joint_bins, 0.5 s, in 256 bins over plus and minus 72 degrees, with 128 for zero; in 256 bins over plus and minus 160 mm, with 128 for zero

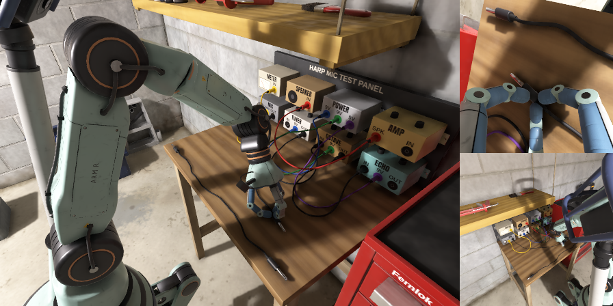R joints -2 4 116 -37 58 -56, 396 -112 6, -8 -51 -86, 12 85 -52, 12, tips 0 -19 133, 10 6 134, -11 6 134. Torso joints 8. Base. Camera 96 -428 535, 40 70 -60, 84 -53 -6

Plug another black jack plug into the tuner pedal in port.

128 128 128 128 128 128 0 128 131 126 125 126 125 132 126 126 128 128 128 128
